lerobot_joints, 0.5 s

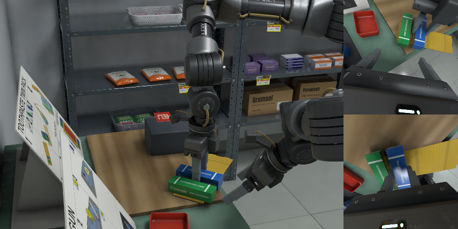R joints 99 30 -124 110 -60 -2 32, 478 -241 50, 0 -1 -100, -71 -70 0, 35. L joints 87 -5 -114 112 -48 -50 149, 436 -120 73, 47 -48 -74, -71 -70 0, 104. Torso joints 765. Base. Camera 919 712 699, -32 -85 -42, -94 35 2
{"right_j1.pos": 98.6, "right_j2.pos": 30.4, "right_j3.pos": -123.6, "right_j4.pos": 109.6, "right_j5.pos": -60.3, "right_j6.pos": -2.5, "right_j7.pos": 31.9, "right_grip.pos": 32, "left_j1.pos": 86.8, "left_j2.pos": -4.8, "left_j3.pos": -113.8, "left_j4.pos": 112.0, "left_j5.pos": -48.1, "left_j6.pos": -49.9, "left_j7.pos": 148.5, "left_grip.pos": 95, "t1.pos": 764.6, "forward.pos": 0.0, "left.pos": 0.0, "turn_left.pos": 0.0}

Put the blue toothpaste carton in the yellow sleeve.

{"right_j1.pos": 97.5, "right_j2.pos": 30.5, "right_j3.pos": -122.8, "right_j4.pos": 109.0, "right_j5.pos": -60.8, "right_j6.pos": -3.0, "right_j7.pos": 31.4, "right_grip.pos": 45, "left_j1.pos": 87.0, "left_j2.pos": -4.8, "left_j3.pos": -113.6, "left_j4.pos": 112.2, "left_j5.pos": -48.4, "left_j6.pos": -49.7, "left_j7.pos": 148.9, "left_grip.pos": 95, "t1.pos": 762.6, "forward.pos": 0.0, "left.pos": 0.0, "turn_left.pos": 0.0}
